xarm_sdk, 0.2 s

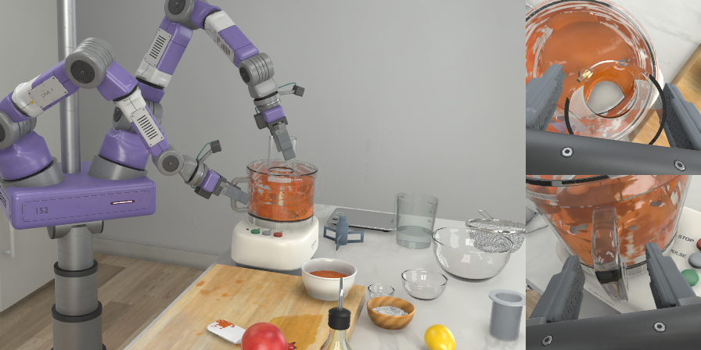R 305 360 190, 8 88 -47, 100 -10 0, 61. L 356 462 315, 12 35 -93, 95 -32 0, 94. Camera 1905 -461 696, -85 47 -24, 48 88 4
right.set_servo_cartesian([304.8, 359.6, 190.5, 179.8, -61.9, 84.7])
right.set_gripper_position(553)
left.set_servo_cartesian([355.7, 461.9, 314.6, -180.0, -22.0, 71.1])
left.set_gripper_position(850)

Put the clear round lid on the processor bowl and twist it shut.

right.set_servo_cartesian([304.5, 360.1, 191.5, 179.7, -61.7, 84.7])
left.set_servo_cartesian([355.9, 461.8, 314.6, -180.0, -22.0, 71.1])
